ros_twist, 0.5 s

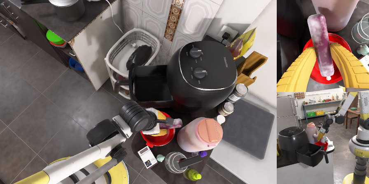R 234 -444 128, 1 -48 -88, -100 7 -4, 33. Camera 112 -307 862, 36 -7 -93, -14 -99 2

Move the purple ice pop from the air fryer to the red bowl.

twist: {linear: {x: 0.001, y: 0.001, z: -0.077}, angular: {x: 0.00, y: 0.00, z: 0.00}}
gripper: {position: 0.023}
